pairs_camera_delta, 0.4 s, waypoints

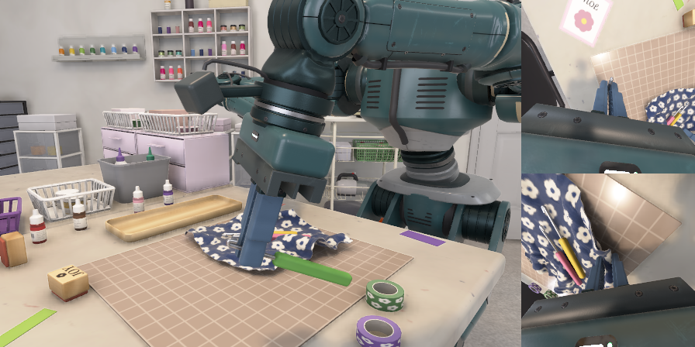R 30 90 768, 0 99 -14, 9 14 99, 14. L -10 72 331, -26 94 23, -29 -30 91, 5. Base. Camera 271, -1 -98 -21

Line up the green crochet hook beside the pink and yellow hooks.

R: position x=-1 y=-7 z=-2 grip=+8 | L: position x=+0 y=+0 z=+0 grip=-5 | base forward=+0 left=+0 turn_left=+0.0
